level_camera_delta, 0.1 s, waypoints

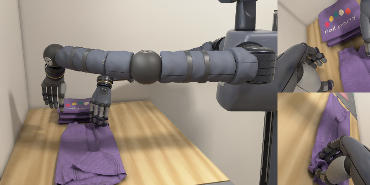R -144 396 1173, -15 99 -1, 3 0 -100, 26, tips 15 26 124, 21 68 126, 4 66 125, -13 68 122, -28 70 110. L -286 310 1102, 1 100 0, 37 0 -93, 43, tips 15 -18 124, 21 -76 125, 4 -76 125, -12 -77 122, -28 -79 109. Base. Camera 1226, 0 23 97, 100 2 0

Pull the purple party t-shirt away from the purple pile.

R499497505501500501502t500499500i500501500m500502500r500501500l501500500 L500500500500500500501t500501501i500500500m500500500r499500501l500500500 B500500500
